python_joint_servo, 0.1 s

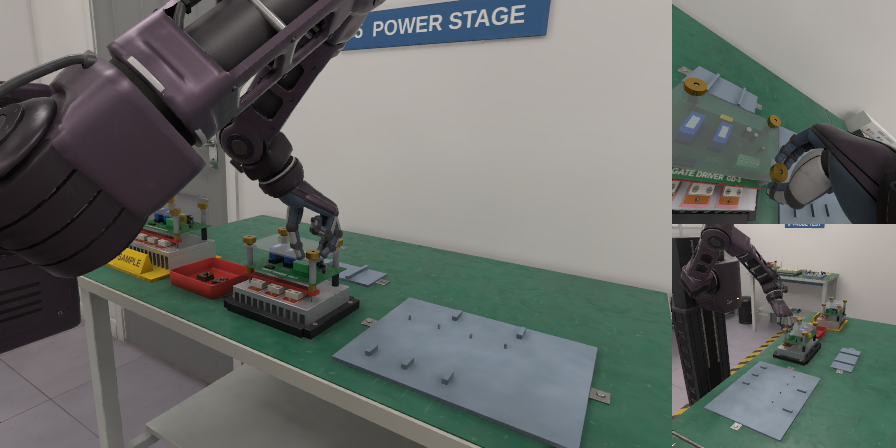R joints 135 20 -136 129 76 -66 130, 442 -87 124, 0 0 -100, 90 -44 0, 23, tips 13 22 104, 19 57 105, 5 57 105, -8 35 47, -18 35 42. Torso joints 564. Base. Camera -59 -476 324, 80 55 -24, 57 -82 2
arm.servo_j([2.352, 0.348, -2.365, 2.247, 1.323, -1.155, 2.263])
arm.gripper.move(0.023)
arm.move_thumb(0.013, 0.022, 0.104)
arm.move_index(0.019, 0.057, 0.105)
arm.move_middle(0.005, 0.057, 0.105)
arm.move_ring(-0.008, 0.035, 0.047)
arm.move_little(-0.018, 0.035, 0.042)
torso.move(0.564)
base.move(0.000, 0.000, 0.000)

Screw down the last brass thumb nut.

arm.servo_j([2.244, 0.650, -2.255, 2.313, 1.092, -1.030, 1.709])
arm.gripper.move(0.025)
arm.move_thumb(0.013, 0.020, 0.104)
arm.move_index(0.020, 0.058, 0.105)
arm.move_middle(0.005, 0.058, 0.105)
arm.move_ring(-0.009, 0.034, 0.050)
arm.move_little(-0.018, 0.035, 0.045)
